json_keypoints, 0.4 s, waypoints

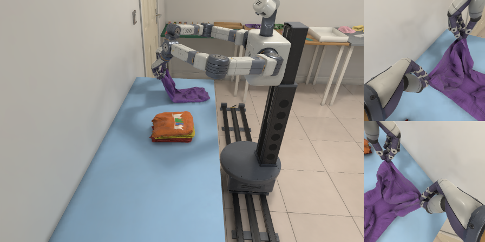R 639 -138 189, -16 12 -98, 93 37 -10, 0, tips 15 43 124, 21 55 126, 4 54 125, -12 50 121, -27 51 109. L 646 57 188, -15 -11 -98, -90 43 9, 0, tips 15 -41 124, 21 -55 126, 4 -53 125, -12 -49 121, -27 -51 109. Base. Camera 552 1505 816, -2 -84 -55, -100 1 1
{"right": {"points": [658.0, -152.5, 306.6, 630.1, -141.6, 189.9, 648.6, -134.2, 187.9], "thumb": [15.2, 42.9, 123.6], "index": [21.3, 54.7, 125.8], "middle": [4.0, 53.7, 124.8], "ring": [-12.4, 49.7, 121.2], "little": [-27.2, 51.2, 109.4]}, "left": {"points": [664.2, 70.7, 306.1, 636.8, 61.7, 189.2, 654.8, 53.1, 187.3], "thumb": [15.1, -41.2, 124.1], "index": [21.5, -55.1, 126.3], "middle": [4.4, -52.9, 124.7], "ring": [-12.5, -48.5, 121.3], "little": [-27.2, -50.7, 109.3]}, "base": [0.0, 0.0, 0.000]}

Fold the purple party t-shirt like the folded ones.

{"right": {"points": [663.6, -153.7, 303.1, 635.9, -143.0, 186.3, 654.5, -135.7, 184.3], "thumb": [16.3, 48.7, 121.6], "index": [20.4, 49.1, 123.9], "middle": [4.1, 52.3, 124.2], "ring": [-12.4, 49.2, 121.2], "little": [-27.2, 50.2, 109.4]}, "left": {"points": [671.1, 71.3, 302.5, 643.1, 62.4, 185.7, 661.1, 53.9, 183.7], "thumb": [16.1, -49.2, 121.5], "index": [20.6, -48.2, 123.4], "middle": [4.5, -51.7, 124.2], "ring": [-12.5, -48.0, 121.3], "little": [-27.2, -49.2, 109.3]}}
